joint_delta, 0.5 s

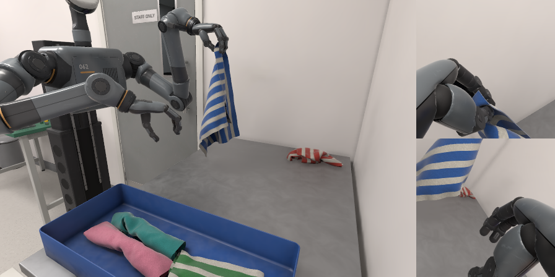R joints 22 62 -28 134 55 -47 16, 529 -95 1045, 23 25 -94, 64 69 34, 49, tips 16 14 124, 27 79 124, 6 80 125, -16 80 121. L joints 50 19 -6 126 6 -109 25, 573 183 1292, 47 1 -88, -88 -2 -47, 0, tips 18 -47 120, 24 -58 124, 6 -56 124, -13 -53 121. Torso joints 689. Base. Camera 976 -628 1260, -46 83 -32, 88 48 0

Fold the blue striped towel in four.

R499501501501500500500501t500500500i500499500m500500500r500500500 L501500500501500499500500t502488495i499513495m500504498r500499500 B500500500
